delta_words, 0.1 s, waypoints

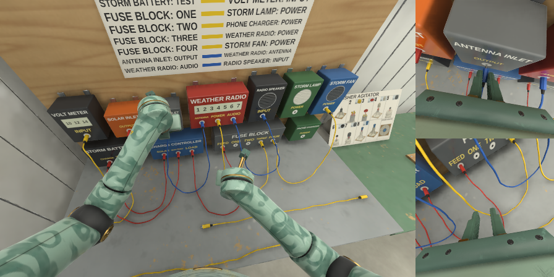R 93 540 306, 11 82 57, 98 -1 -18, 23. L -151 428 436, -11 81 57, 98 1 18, 11. Base. Head 0 47. Camera 1476, 0 74 68, 100 0 0

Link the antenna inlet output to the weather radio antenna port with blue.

R up 1 L left 3 away 16 tipaway 0 close 11 B500500500 E500499
